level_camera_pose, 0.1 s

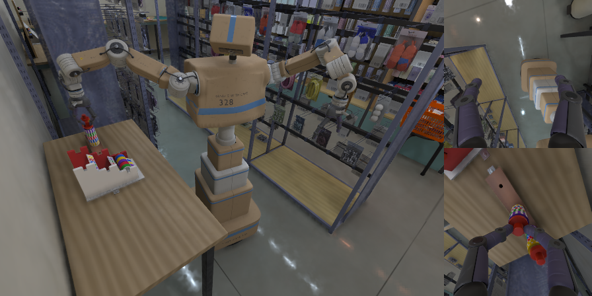R -652 606 977, 0 100 0, -100 0 -2, 17, tips 0 -16 145, 0 17 146. L 506 537 860, 0 100 0, -91 0 -42, 126, tips 0 75 146, 0 -74 147. Base. Camera 772, 3 60 80, 100 -5 0
R337652494500600500400500498017t500500500i500500500 L627634465500600500409500458126t500500500i500500500 B500500500

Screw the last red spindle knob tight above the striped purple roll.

R337651494500600500403500476029t500493500i500506500
